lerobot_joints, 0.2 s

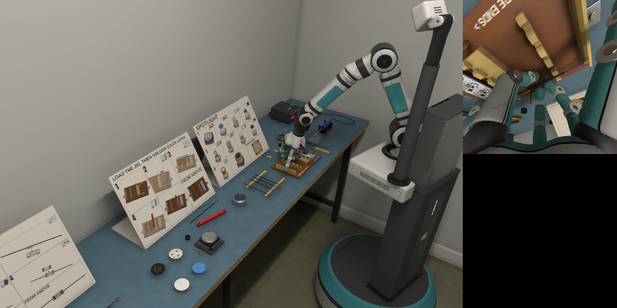R joints -38 19 124 -10 23 26, 456 292 33, 24 9 -97, 90 35 25, 17, tips 0 -16 146, 116 -38 125, 10 12 148, -11 15 149, -109 -35 131. Torso joints 587. Base. Camera -687 1547 1105, 66 -52 -53, -61 -79 1
{"j1.pos": -38.4, "j2.pos": 19.0, "j3.pos": 123.6, "j4.pos": -10.4, "j5.pos": 23.5, "j6.pos": 26.3, "grip.pos": 11, "thumb_x.pos": 0.0, "thumb_y.pos": -16.2, "thumb_z.pos": 146.4, "index_x.pos": 116.4, "index_y.pos": -38.2, "index_z.pos": 125.1, "middle_x.pos": 10.2, "middle_y.pos": 11.6, "middle_z.pos": 148.1, "ring_x.pos": -11.0, "ring_y.pos": 14.8, "ring_z.pos": 148.7, "little_x.pos": -109.2, "little_y.pos": -35.3, "little_z.pos": 130.9, "t1.pos": 586.6, "forward.pos": 0.0, "left.pos": 0.0, "turn_left.pos": 0.0}

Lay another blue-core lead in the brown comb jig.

{"j1.pos": -38.3, "j2.pos": 19.2, "j3.pos": 123.3, "j4.pos": -10.3, "j5.pos": 23.6, "j6.pos": 26.1, "grip.pos": 11, "thumb_x.pos": 0.0, "thumb_y.pos": -15.6, "thumb_z.pos": 146.4, "index_x.pos": 116.3, "index_y.pos": -37.8, "index_z.pos": 125.4, "middle_x.pos": 10.1, "middle_y.pos": 11.0, "middle_z.pos": 147.9, "ring_x.pos": -10.8, "ring_y.pos": 14.3, "ring_z.pos": 148.8, "little_x.pos": -110.6, "little_y.pos": -35.7, "little_z.pos": 129.6, "t1.pos": 586.5, "forward.pos": -0.1, "left.pos": 0.0, "turn_left.pos": 0.0}
